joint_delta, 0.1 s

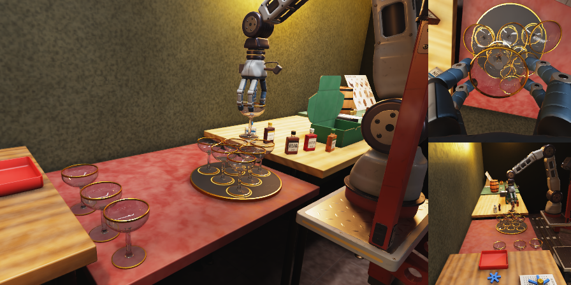R joints -4 8 117 0 55 -106, 729 31 270, 0 0 -100, -34 94 0, 76, tips 19 -47 147, 18 45 147, -18 43 146, -18 -47 147. Torso joints 348. Camera 100 741 412, 72 -63 -28, -65 -76 5

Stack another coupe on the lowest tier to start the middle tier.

R509509511496480493485t500511499i500480498m500479497r500524498
